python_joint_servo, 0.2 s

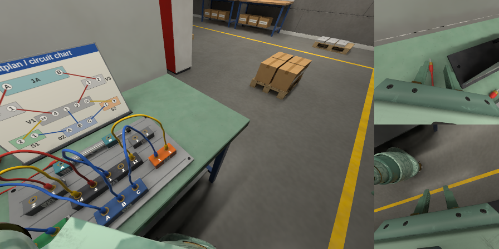R joints 136 90 -119 128 137 -120 31, 331 -397 178, 0 1 -100, 75 -66 0, 34. L joints 83 117 -111 77 -46 29 -58, 227 786 66, 61 26 -75, 40 -92 0, 37. Torso joints 342. Base. Head 12 47. Camera 142 17 497, 66 14 -74, 21 -98 0
right.servo_j([2.368, 1.578, -2.083, 2.242, 2.389, -2.094, 0.543])
right.gripper.move(0.034)
left.servo_j([1.449, 2.050, -1.930, 1.349, -0.809, 0.504, -1.004])
left.gripper.move(0.037)
torso.move(0.342)
base.move(0.000, 0.000, 0.000)
head.move(0.210, 0.826)

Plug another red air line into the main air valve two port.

right.servo_j([2.367, 1.577, -2.084, 2.242, 2.388, -2.093, 0.543])
left.servo_j([1.602, 2.047, -2.064, 1.315, -0.742, 0.406, -1.035])
head.move(0.208, 0.826)
